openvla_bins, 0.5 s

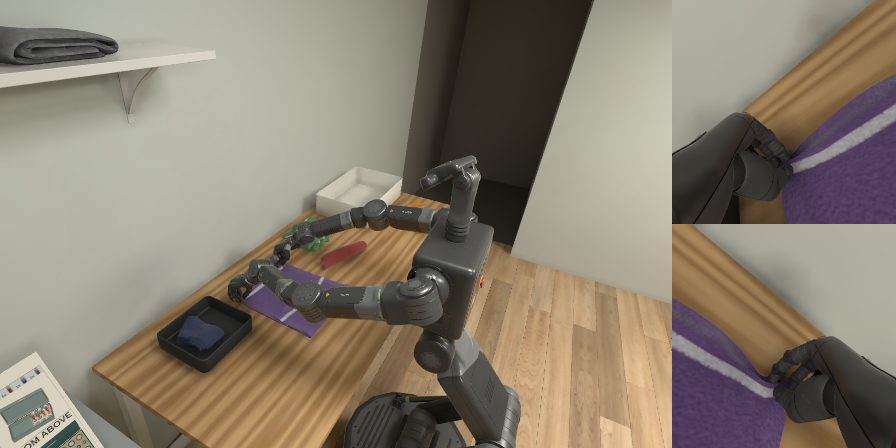R -237 176 1735, -8 85 52, -87 -31 38, 0, tips 18 47 121, 30 57 124, 3 56 124, -13 54 122, -28 55 110. L -361 285 1536, -8 85 52, 87 31 -38, 0, tips 14 -45 121, 17 -60 125, 4 -57 124, -13 -54 122, -28 -56 109. Base. Camera 1052, 5 -86 -50

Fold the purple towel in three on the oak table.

133 115 117 129 127 131 0 128 128 128 128 128 128 128 128 128 128 128 128 128 127 128 134 115 118 129 127 130 0 128 128 128 128 129 128 128 129 128 128 129 128 128 129 128 128 128 128
